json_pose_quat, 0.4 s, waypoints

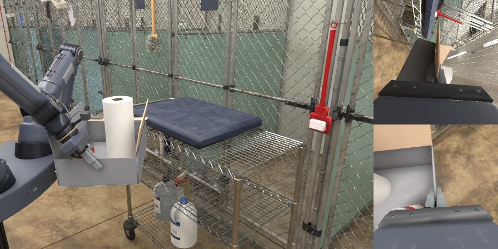R 400 -72 945, 59 9 -80, 15 -99 0, 4. L 248 341 957, 97 -23 8, -3 21 98, 3. Camera 758 -886 1371, -9 94 -33, 100 9 0
{"right": {"position": [0.400, -0.072, 0.945], "rotation": [0.022, -0.946, -0.070, -0.316], "gripper": 0.004}, "left": {"position": [0.248, 0.341, 0.957], "rotation": [0.619, 0.489, 0.470, 0.395], "gripper": 0.003}}

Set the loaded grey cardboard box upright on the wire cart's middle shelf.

{"right": {"position": [0.399, -0.073, 0.850], "rotation": [0.027, -0.946, -0.068, -0.315], "gripper": 0.000}, "left": {"position": [0.248, 0.342, 0.861], "rotation": [0.617, 0.493, 0.467, 0.396], "gripper": 0.000}}
